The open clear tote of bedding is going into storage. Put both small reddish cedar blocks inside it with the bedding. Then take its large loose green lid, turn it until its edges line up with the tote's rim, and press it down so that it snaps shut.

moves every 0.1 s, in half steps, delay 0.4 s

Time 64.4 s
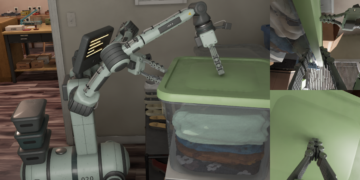C520 R577588536537593495488500401000e480568517 L522595548570517431520402495034e489572674

R508536498
R508532498
R508534496
R508536498
R508542498
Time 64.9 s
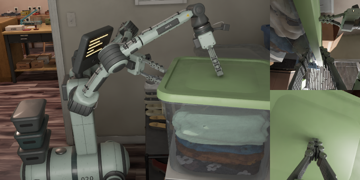C520 R576590536538592495488500401000e479569515 L522595548570517430520402495034e489572674

R508546496
R508546496
R508548496
hold
R508550496
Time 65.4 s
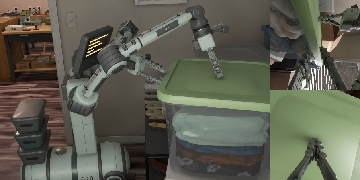C520 R576591536540592495488500401000e478569514 L521595548570518430520402495034e489572674

hold
hold
L510506498502500504526
L512506500502500508500
L514506502504500512500
L516508505504500514500
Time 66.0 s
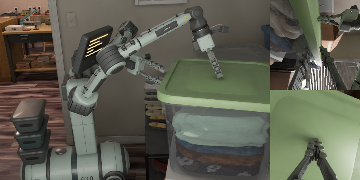C520 R576591536540591495488500401000e478569514 L521595548570518430520402495034e489572674

L518508507504500514500
L520508505504500514500
L522508503504500512500
L524508503504500512500
L524506503502500510500
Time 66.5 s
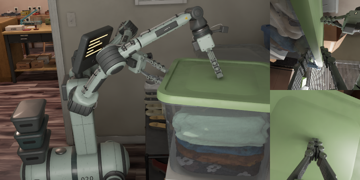C520 R576591536540591495488500401000e478569514 L523596549567526431530405493056e488571676

L522506501502500508500
Le496496502
hold
hold
L508504498500500500460
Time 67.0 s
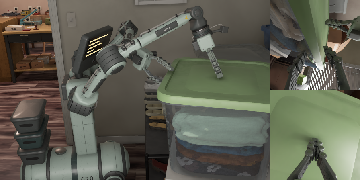C520 R576591536540591495488500401000e478569514 L528597551564534432539408490060e489572677

L508504498500500500460
L506504498500500502460
L506504496500500502460
L508504496502500500460
L508504496502500500463
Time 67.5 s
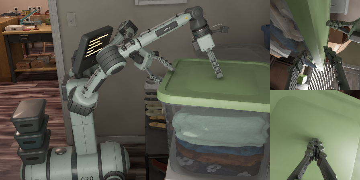C520 R576591536540591495488500401000e478569514 L528597551564534432539408490058e488572677

hold
hold
hold
hold
hold
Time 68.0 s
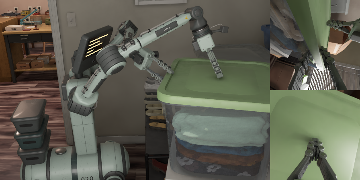C520 R576591536540591495488500401000e478569514 L528597551564535432539409490034e488571677

hold
hold
hold
hold
hold
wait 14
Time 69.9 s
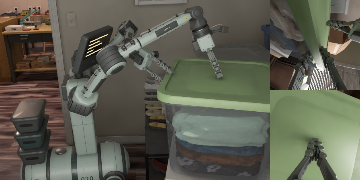C520 R576592536539592495488500401000e478569514 L528598551564536432539409489025e488572677

R508530498 L508490496
R506518498 L504490494
R502508498 L500492494
R498496498500500502540 L496492492
R490484496500500500540 L494492492
R478470491500500496540 L494494492
R461454485500500492540 L494496492
